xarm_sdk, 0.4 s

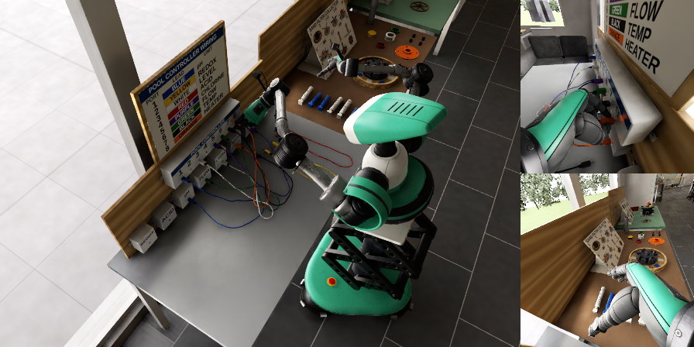R 492 -399 265, 71 1 -71, 1 -100 0, 96, tips 15 -12 123, 21 106 124, 4 106 125, -13 107 122, -28 104 102. L 669 39 215, 62 6 -78, 8 -100 -1, 0, tips 8 -41 121, 16 -62 125, 7 -45 63, -10 -43 56, -22 -41 51. Base. Camera -14 975 1353, 32 -52 -79, -85 -53 0
right.set_servo_cartesian([491.8, -398.8, 265.1, -179.8, -44.9, 0.1])
right.set_gripper_position(850)
right.move_thumb(15.0, -12.1, 123.0)
right.move_index(21.1, 105.7, 124.2)
right.move_middle(4.0, 106.4, 125.3)
right.move_ring(-12.5, 106.8, 121.6)
right.move_little(-28.2, 104.4, 102.2)
left.set_servo_cartesian([669.5, 39.3, 215.3, -179.2, -38.4, 3.8])
left.set_gripper_position(0)
left.move_thumb(8.0, -41.4, 120.9)
left.move_index(15.7, -62.3, 125.0)
left.move_middle(6.8, -45.1, 62.6)
left.move_ring(-10.0, -42.9, 56.0)
left.move_little(-21.9, -41.5, 50.9)
base.move(0.0, 0.0, 0.0)

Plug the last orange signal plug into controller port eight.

right.set_servo_cartesian([494.6, -399.4, 263.5, -179.7, -44.8, 0.1])
right.move_thumb(14.9, -12.0, 123.1)
right.move_index(21.1, 105.6, 124.3)
right.move_middle(3.9, 106.3, 125.3)
right.move_ring(-12.6, 106.7, 121.6)
right.move_little(-28.2, 104.3, 102.2)
left.set_servo_cartesian([668.6, 40.2, 211.3, -180.0, -38.2, 0.8])
left.move_thumb(19.2, -69.0, 106.2)
left.move_index(22.4, -26.8, 106.6)
left.move_middle(6.7, -45.4, 63.3)
left.move_ring(-10.1, -43.2, 56.3)
left.move_little(-21.5, -41.5, 50.9)
base.move(0.1, -0.1, 0.0)
